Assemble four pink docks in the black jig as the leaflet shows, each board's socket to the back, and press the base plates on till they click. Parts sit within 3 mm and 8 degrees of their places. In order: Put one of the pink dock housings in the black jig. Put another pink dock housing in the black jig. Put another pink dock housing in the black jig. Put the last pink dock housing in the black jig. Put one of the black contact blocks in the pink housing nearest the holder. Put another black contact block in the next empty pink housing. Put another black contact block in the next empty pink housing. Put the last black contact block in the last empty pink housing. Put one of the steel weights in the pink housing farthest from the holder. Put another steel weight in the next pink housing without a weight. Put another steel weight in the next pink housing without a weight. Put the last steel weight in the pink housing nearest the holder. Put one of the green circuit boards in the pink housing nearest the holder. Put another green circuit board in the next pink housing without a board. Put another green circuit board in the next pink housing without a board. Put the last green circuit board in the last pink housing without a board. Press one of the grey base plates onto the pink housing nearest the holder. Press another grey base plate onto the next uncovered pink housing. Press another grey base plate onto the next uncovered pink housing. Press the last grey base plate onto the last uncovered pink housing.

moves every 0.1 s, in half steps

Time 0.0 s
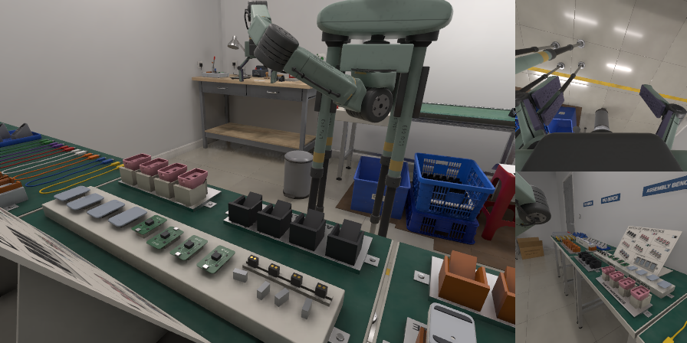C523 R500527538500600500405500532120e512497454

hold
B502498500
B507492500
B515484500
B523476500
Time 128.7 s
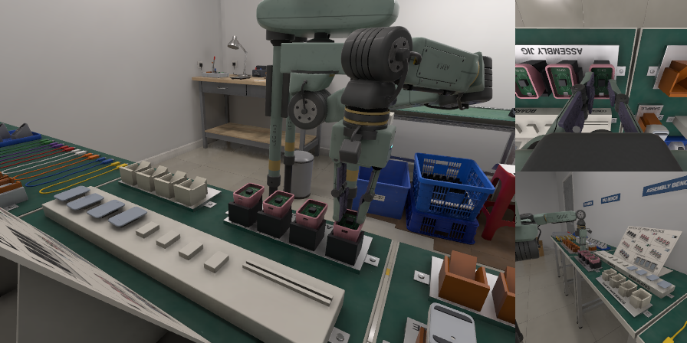C523 R539560352500600500585500447027e611513405

R431480518500514500540
R396488527500524500540
R377496530500534500500
R372498532500540500500
R372500532500542500500
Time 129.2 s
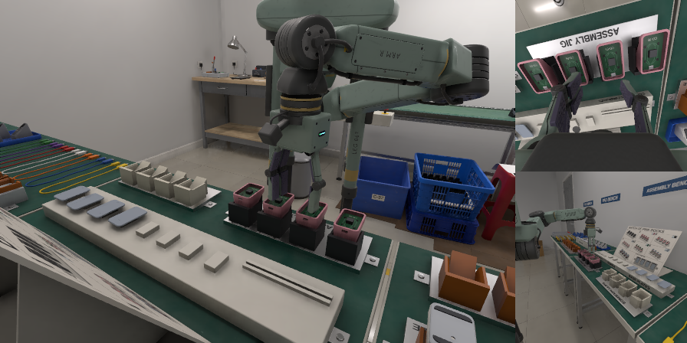C523 R513557359501600500570500428070e596509391

R372500532501542501500
R372500532501540501500e398500436
R372500532499540501500
R374500533499542501500
R372500532500542503500
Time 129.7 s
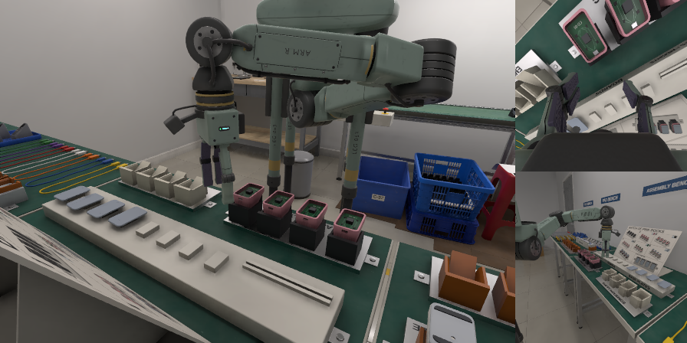C523 R479557368501600500537500407074e568507375

R371500530500542503500
R372500532499542501500
R371500533499542501500
R370502532500542503500
R371502530501542501500
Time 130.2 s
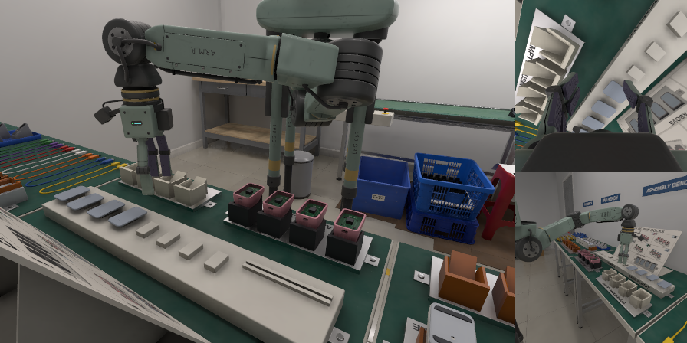C523 R445557377501600500500500400074e534508371

R370500532500542500500
R372500532499542501500
R375500529499542504500
R375502529500540503500
R382504527499536501500
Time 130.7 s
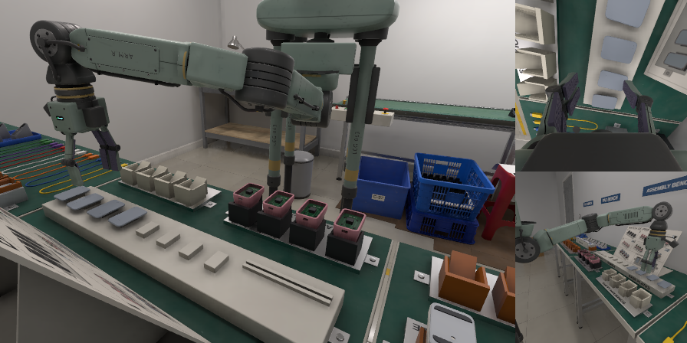C523 R410557386501600501462501408074e499511380

R409514522499526501500
R435522514497516503500
R465524503497508503500
R486520498499504501500
R498512496
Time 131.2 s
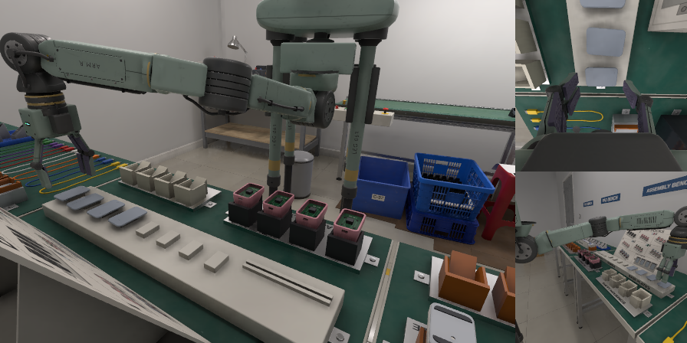C523 R395562390501600500448500414074e484514388

hold
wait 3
R500500500
hold
hold
R500508500
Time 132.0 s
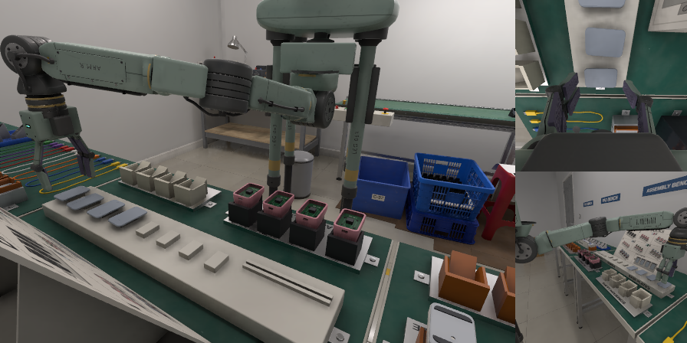C523 R395562390500600500448500414074e484515388

R500518500
R500528500
R500530500
R500524500
R500516500
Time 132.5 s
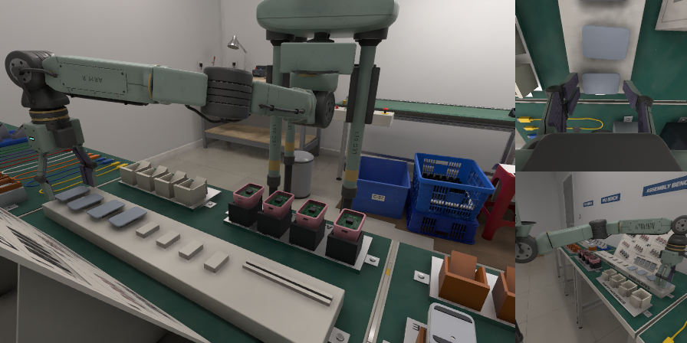C523 R395569390500600500448500414074e485517387

R500508500
hold
hold
R500500500500500500481
hold
hold
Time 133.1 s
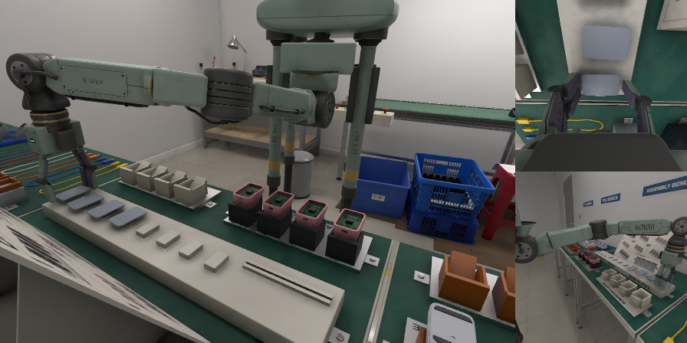C523 R395570390500600500448500414069e485518387

hold
hold
hold
hold
hold
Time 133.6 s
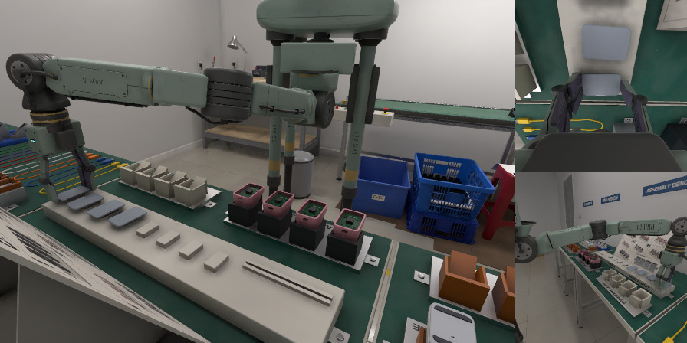C523 R395570390500600500448500414064e485518387

hold
hold
R500482500
R503462500
R513444501
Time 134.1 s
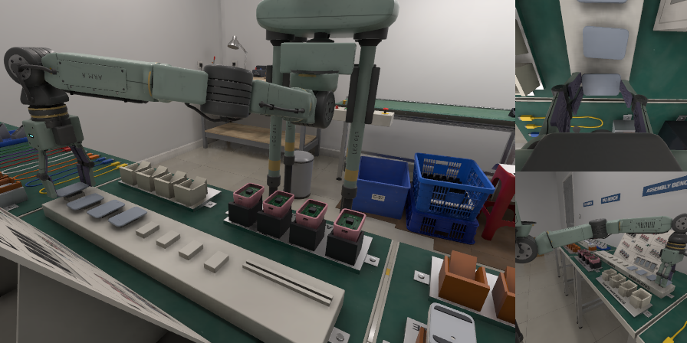C523 R395566389500600500448500414064e485516387

R530438497
R565450492
R597474489
R618490487
R627498487e620502447
